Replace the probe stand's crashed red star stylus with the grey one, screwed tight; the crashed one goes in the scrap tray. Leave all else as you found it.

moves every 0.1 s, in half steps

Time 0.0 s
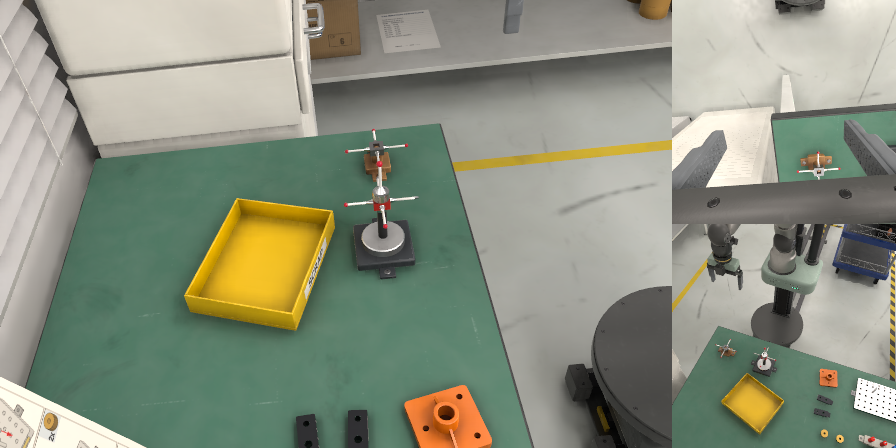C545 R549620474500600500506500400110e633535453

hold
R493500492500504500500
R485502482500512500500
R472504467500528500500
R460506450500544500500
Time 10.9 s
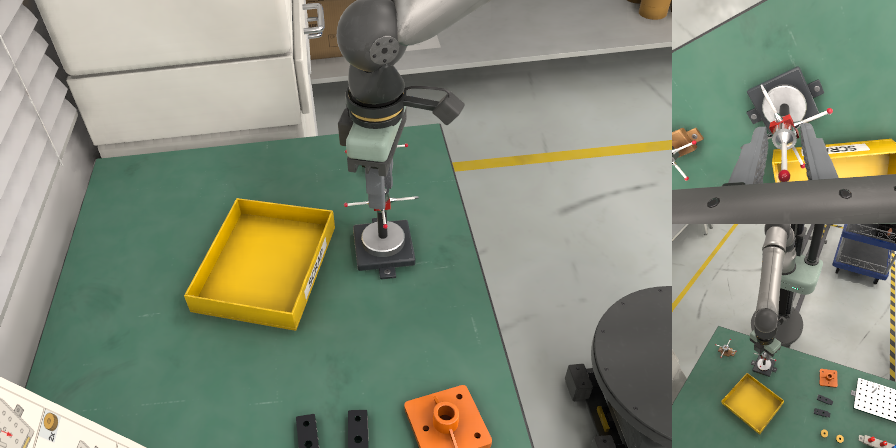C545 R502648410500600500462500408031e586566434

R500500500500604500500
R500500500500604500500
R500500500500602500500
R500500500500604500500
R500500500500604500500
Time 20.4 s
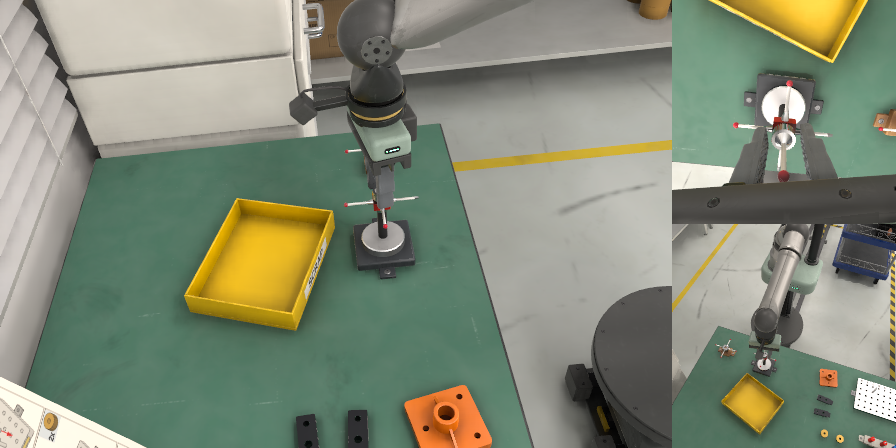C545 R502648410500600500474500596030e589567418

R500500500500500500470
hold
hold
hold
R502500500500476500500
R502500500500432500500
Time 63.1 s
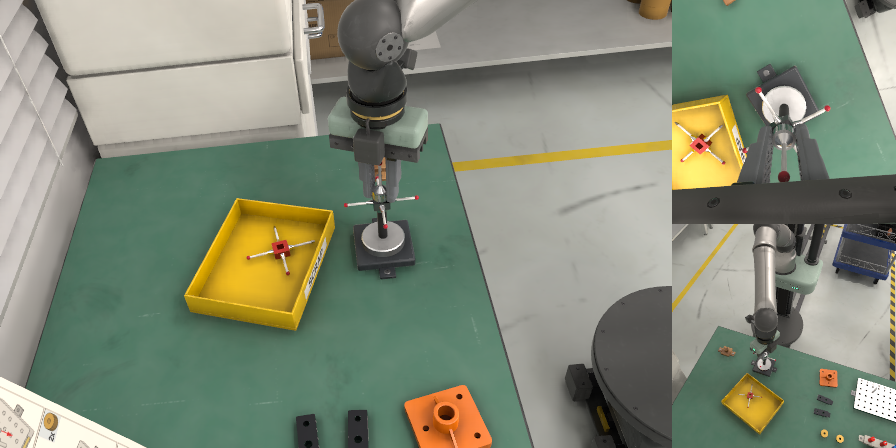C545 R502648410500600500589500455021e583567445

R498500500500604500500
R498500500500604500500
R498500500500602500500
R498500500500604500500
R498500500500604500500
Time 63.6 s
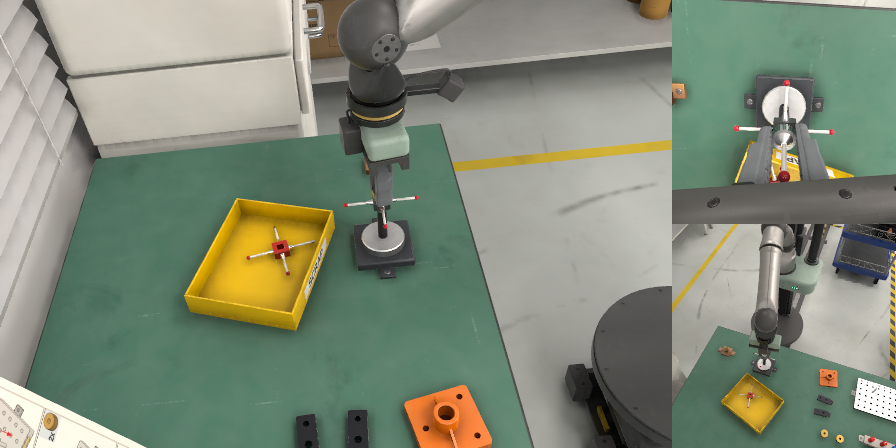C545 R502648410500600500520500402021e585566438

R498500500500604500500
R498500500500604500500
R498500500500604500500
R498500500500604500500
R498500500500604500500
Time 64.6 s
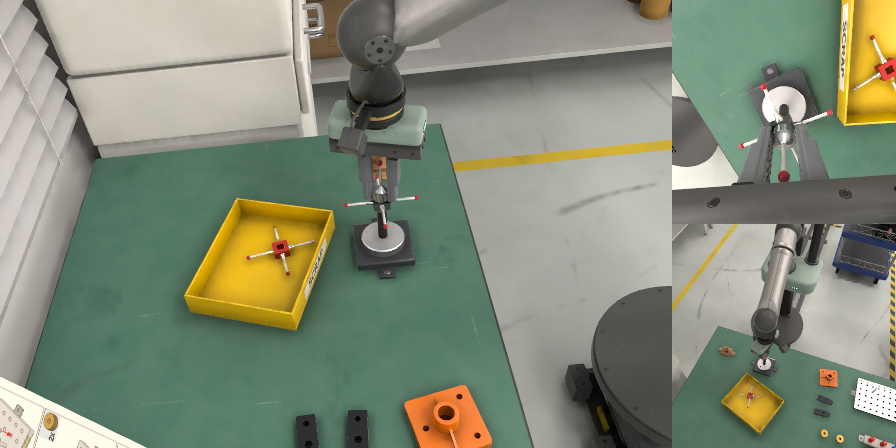C545 R502648410500600500406500534021e588565426

R500500500500604500500
R500500500500604500500
R500500500500604500500
R500500500500596500500
R500500500500558500500
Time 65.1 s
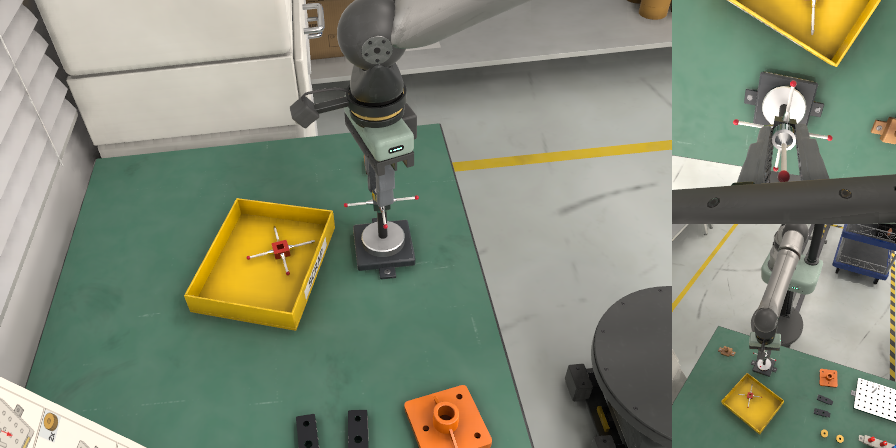C545 R502648410500600500471500596021e589567419

R500500500500520500500
hold
hold
R500500500500500500510
R500500500500500500509
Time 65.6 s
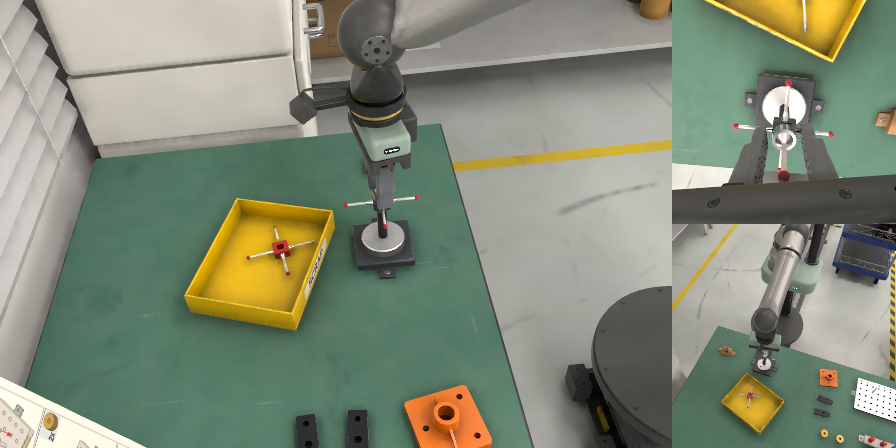C545 R502648410500600500475500597031e589567419

R500500500500492500500
R500500500500454500500
R500500500500416500500
R500500502500400500500
R500500500500396500500
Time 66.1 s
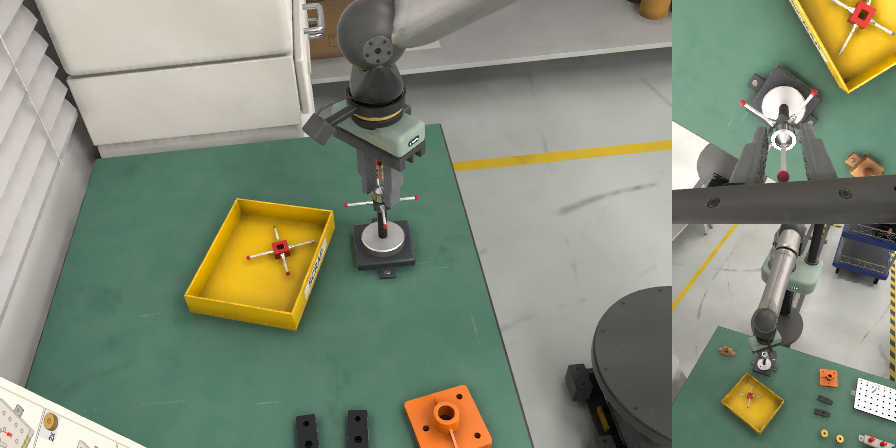C545 R502648410500600500429500570030e588566422

R500500500500394500500
R500500500500396500500
R500500500500398500500
R500500500500396500500
R500500500500396500500
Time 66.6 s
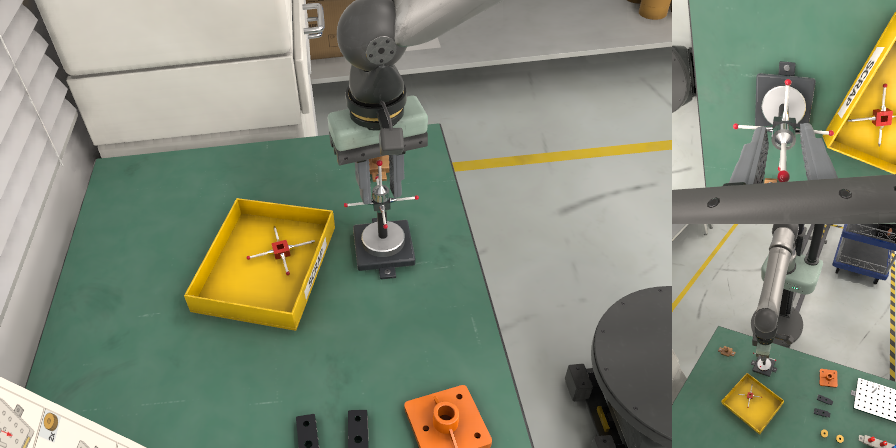C545 R502648410500600500406500467030e587565428

R500500500500396500500
R500500500500396500500
R500500500500398500500
R500500500500398500500
R500500500500396500500
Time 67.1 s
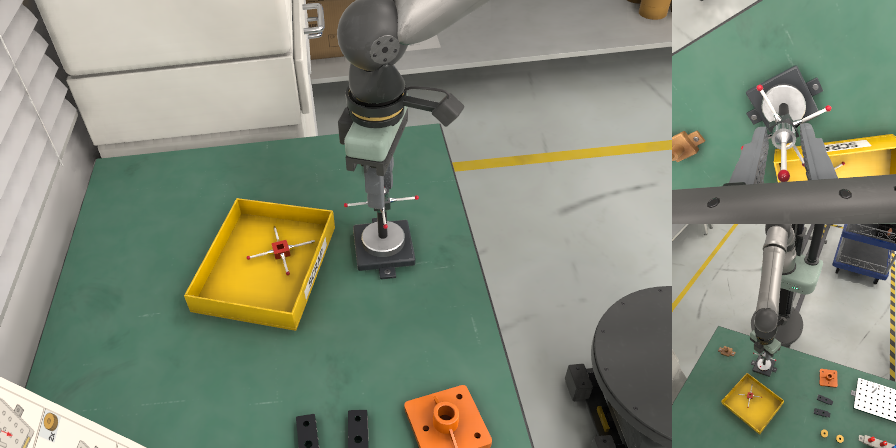C545 R502648410500600500477500403030e586565434

R500500500500396498500e492506529
R500500500500396498500
R500500500500396500500
R500500498500396500500
R500500500500398500500
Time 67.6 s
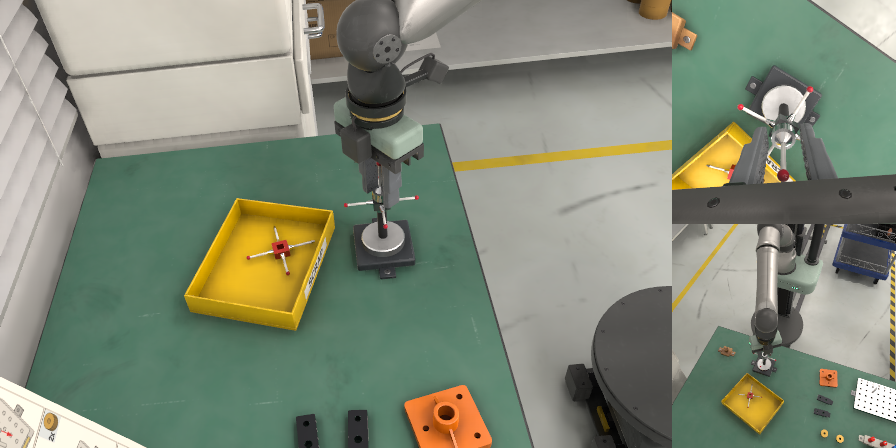C545 R502648410500600500563500422030e583566441

R500500500500396500500
R500500500500396500500
R500502500500396500500
R500500500500396500500
R500500500500396500500
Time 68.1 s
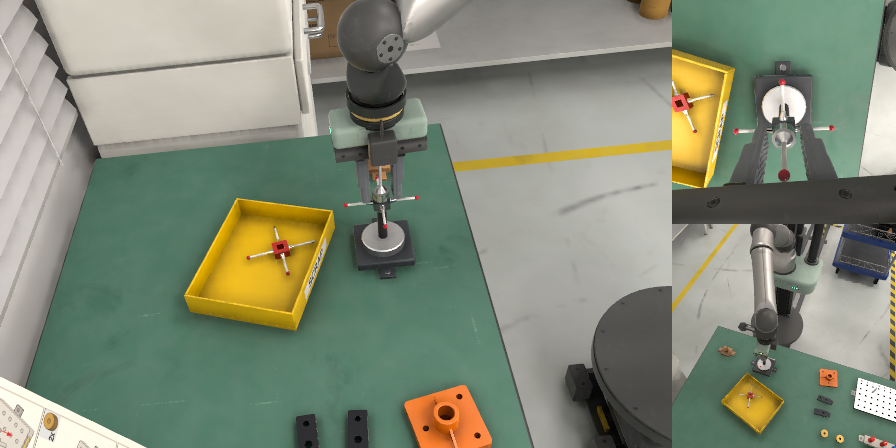C545 R502648410500600500599500512030e582568447

R500500502500396500500
R500500500500396500500
R500500500500396500500
R500500500500396500500e490516526
R500500500500398500500
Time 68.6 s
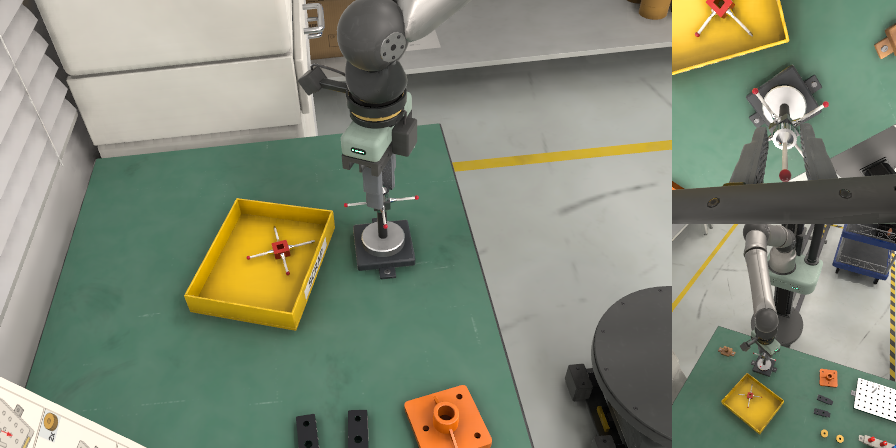C545 R502648410500600500542500591030e579572454

R500502500500398500500
R500500500500396500500
R500500500500404500500
R500500500498440500500
hold
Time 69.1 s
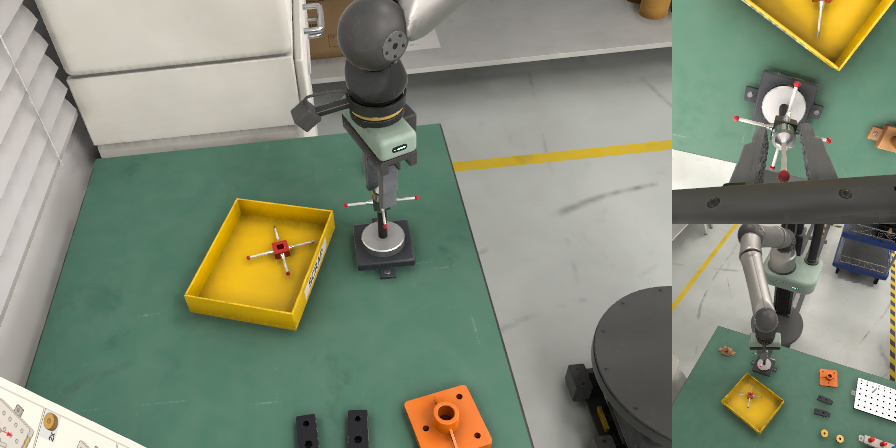C545 R502648410500600500458500591030e577575458

R500500500500498500500
R500500500500500500471
hold
hold
hold
R500500500500508500500
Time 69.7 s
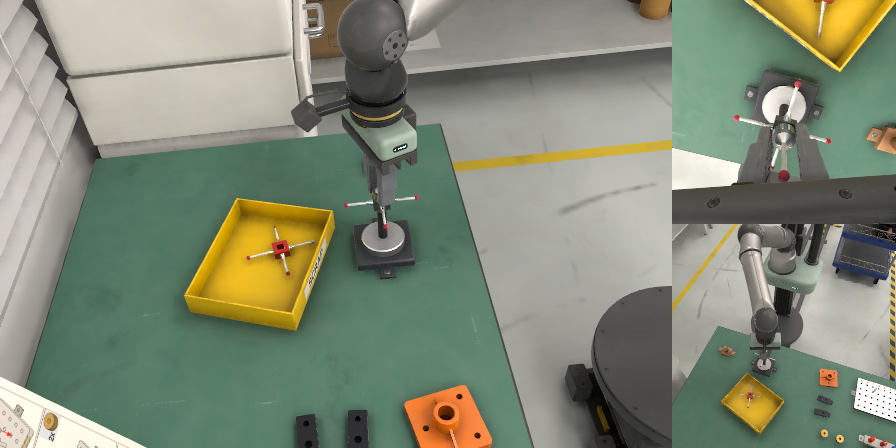C545 R502648410500600500458500591021e577575458

R500500500500546500500
R500500500500584500500
R500500500500600500500
R500500500500604500500
R500500500500604500500
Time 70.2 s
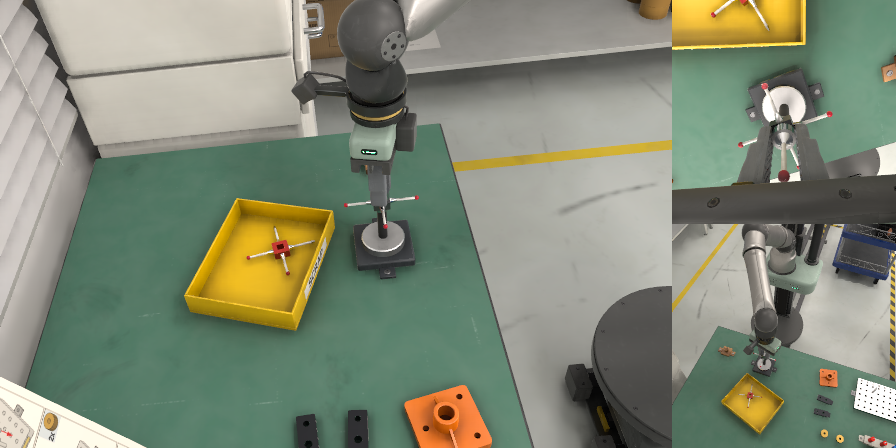C545 R502648410500600500531500595021e579572454

R500500500500604500500
R500500500500604500500e505492485
R500500500500604500500
R500500500500604500500
R500500500500604500500
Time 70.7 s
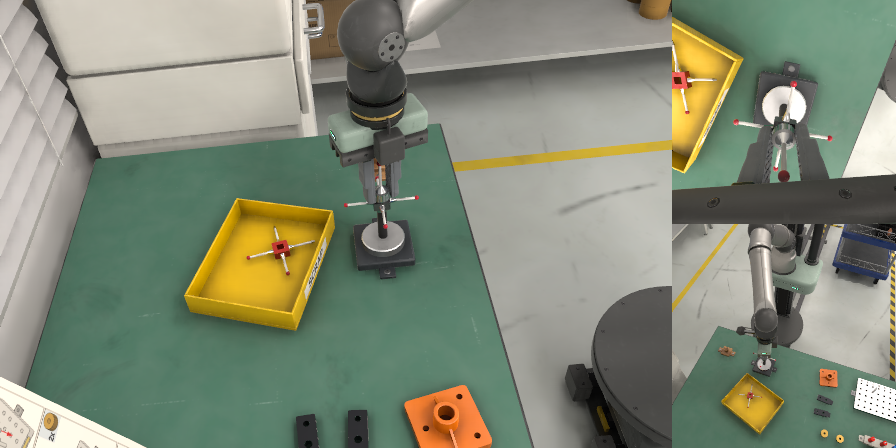C545 R502648410500600500594500534021e581569449

R500500500500604500500
R500500500500604500500
R500500500500604500500
R500500500500604500500
R500500500500604500500
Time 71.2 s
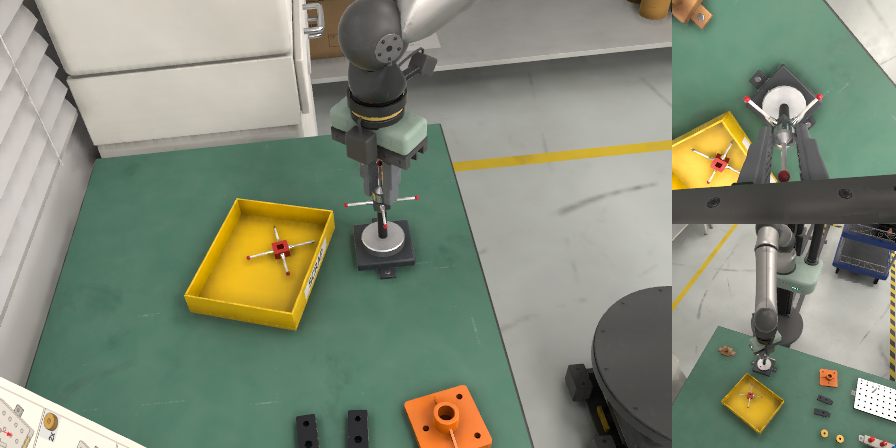C545 R502648410500600500572500431021e584566442

R498500500500604500500
R498500500500604500500
R498500500500604500500
R500500500500604500500
R500500500500604500500
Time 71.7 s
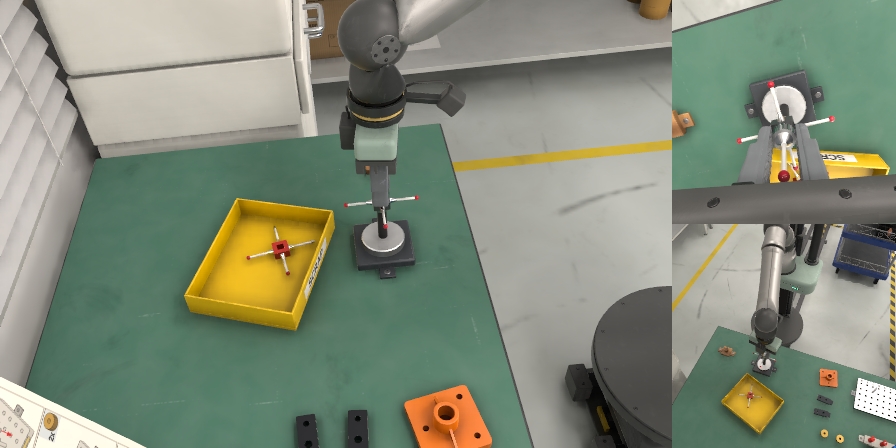C545 R502648410500600500489500401021e586565435

R498500500500604500500
R498500500500604500500
R498500500500604500500
R500500500500604500500
R500500500500602500500e503500484
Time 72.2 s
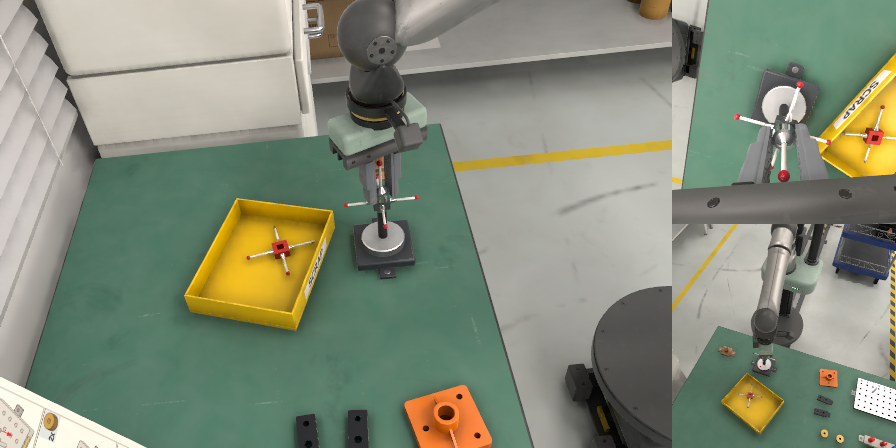C545 R502648410500600500406500465021e587565429

R500500500500604500500
R500500500500604500500
R500500500500604500500
R500500500500604500500
R500500500500604500500
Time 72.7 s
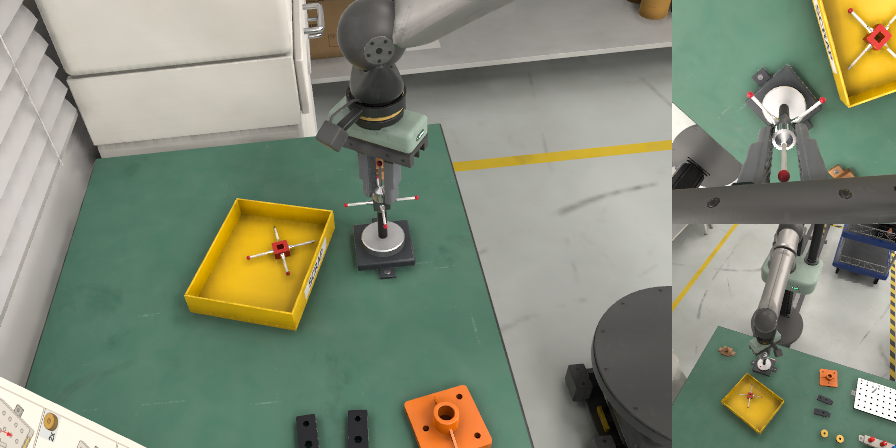C545 R502648410500600500415500552021e588566423

R500500500500604500500
R500500500500596500500
R500500500500558500500
R500500500500520500500
hold
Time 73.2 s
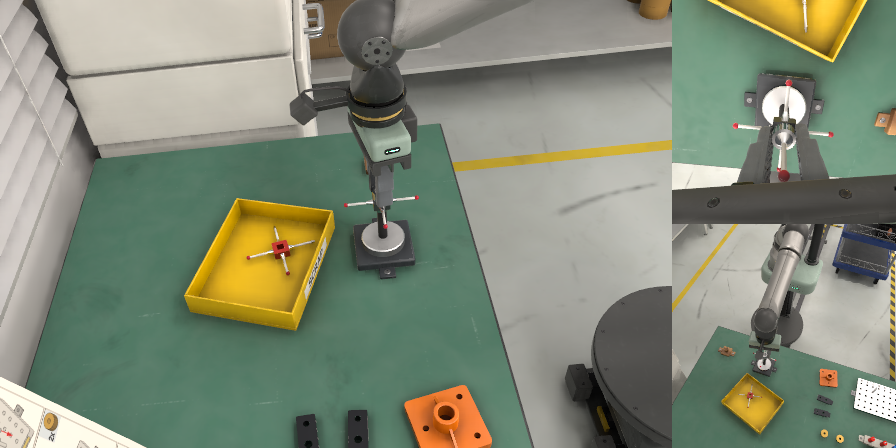C545 R502648410500600500475500597021e589567419

hold
R500500500500498500510
R500500500500498500509
R500500500500500500500
hold
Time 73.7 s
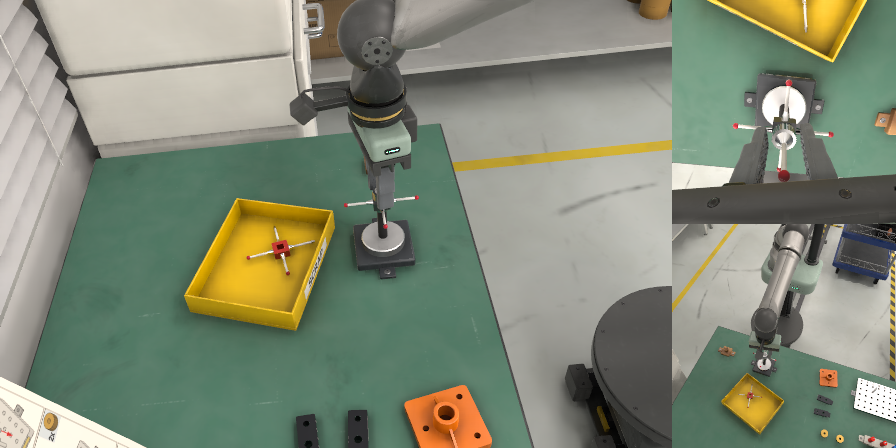C545 R502648410500600500475500597030e589567419

R500500500500492500500
R500500500500456500500
R500500500500416500500
R500500500500398500500
R500500500500396500500
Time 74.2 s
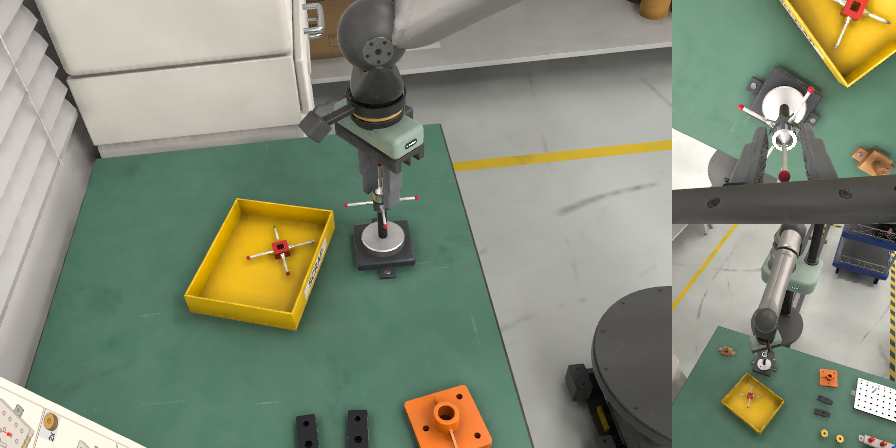C545 R502648410500600500429500570030e589566422

R500500500500396500500
R498500500500396500500
R498500500500396500500
R500500500500396500500
R502500500500396500500
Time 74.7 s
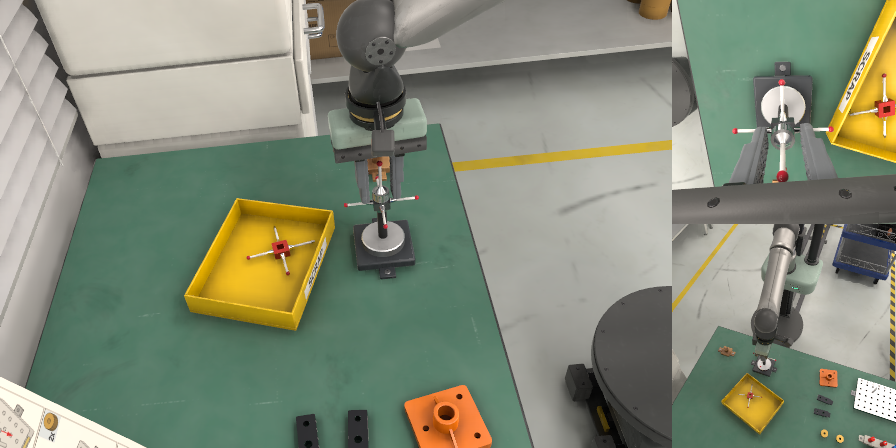C545 R502648410500600500403500477030e587565428

R500500500500398500500
R500500500500398500500
R500500500500396500500
R500500500500396500500
R500500500500396498500
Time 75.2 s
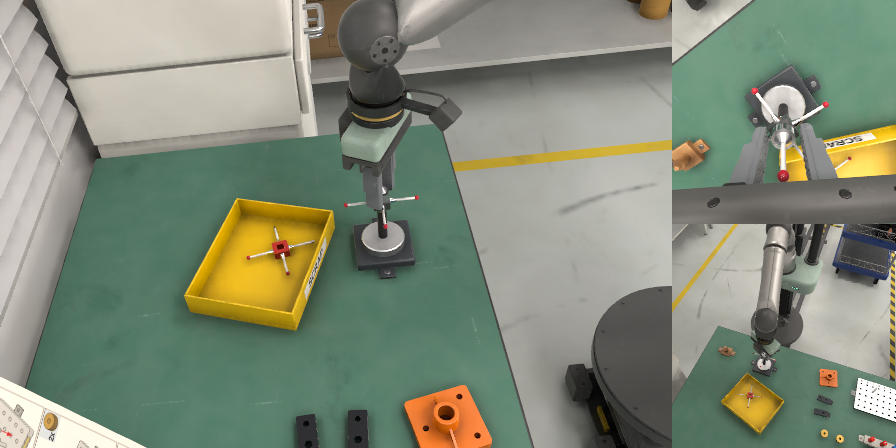C545 R502648410500600500458500409030e586565434

R500500500500396498500e492506529
R500500500500396500500
R500500502500396500500
R500500498500396500500
R500500500500396500500
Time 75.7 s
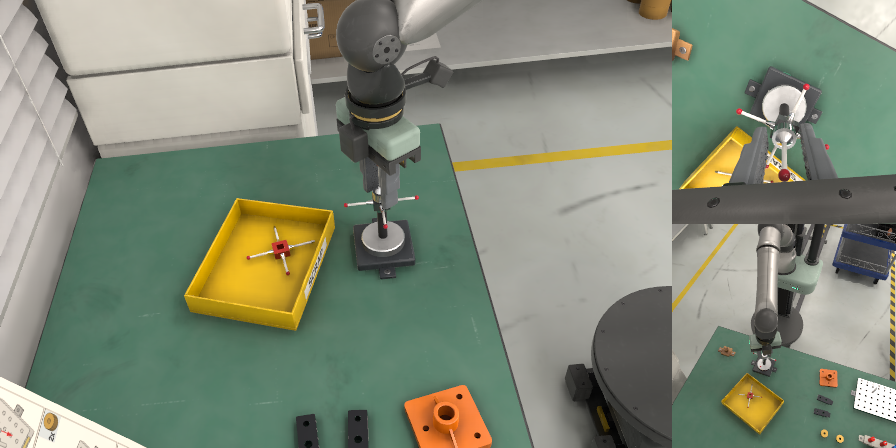C545 R502648410500600500563500422030e583567441

R500500500500396500500
R500500500500396500500
R500500500500396500500
R500502500500398500500
R500502500500396500500
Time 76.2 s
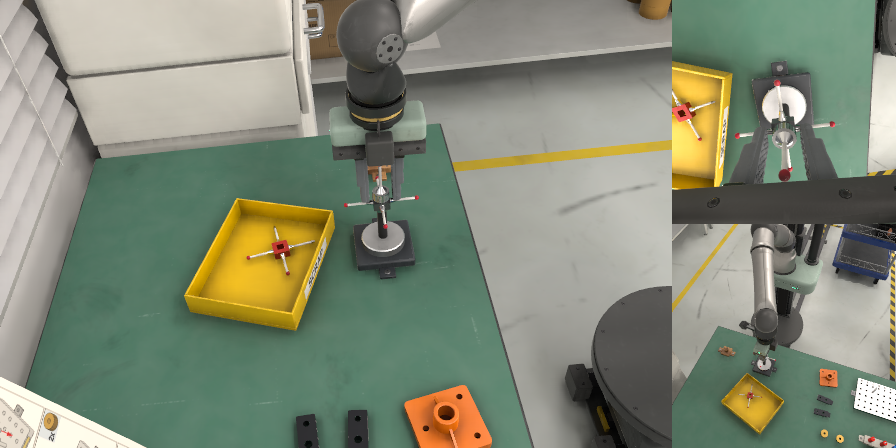C545 R502648410500600500599500512030e581569447

R500500500500396500500
R500500500500396500500
R500500502500396500500
R500500502500398500500e490514526
R500500500500398500500
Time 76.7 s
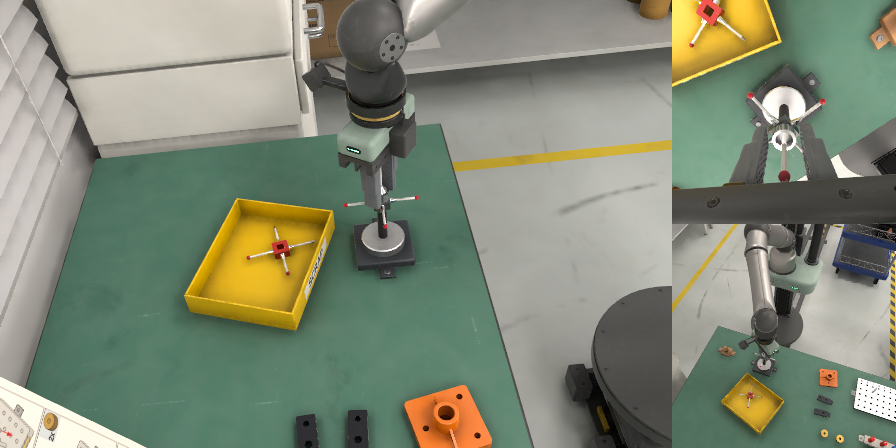C545 R502648410500600500543500590030e579572454

R500500500500396500500
R500500498500396500500
R500502500500404500500
R500500500500440500500
hold
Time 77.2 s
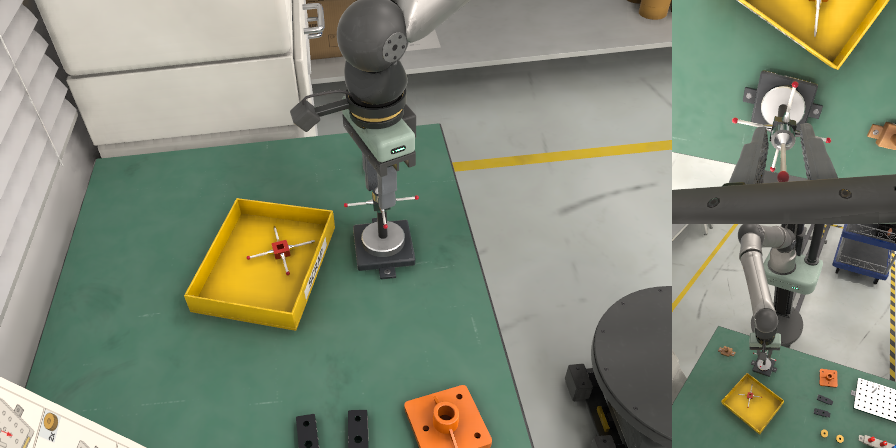C545 R502648410500600500459499591030e577575458

hold
R500500500498500500470
hold
hold
hold
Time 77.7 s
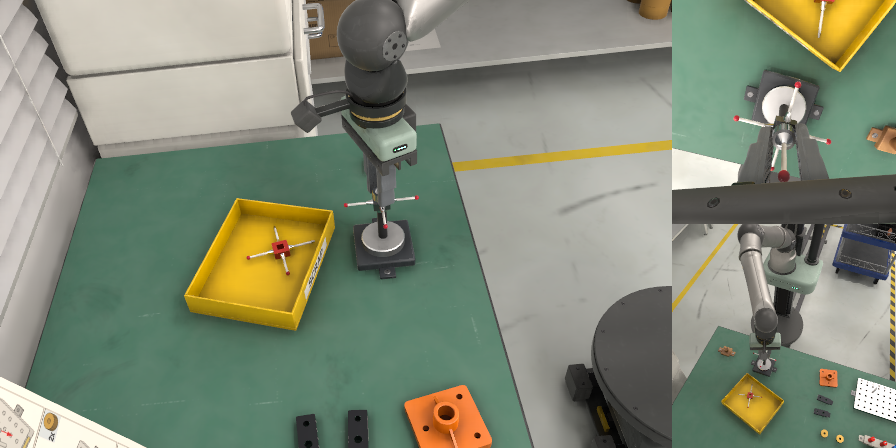C545 R502648410500600500458500591021e577575458

R500500500500508500500
R500502500500544500500
R500502500500584500500
R500502500500600500500
R500502500500602500500
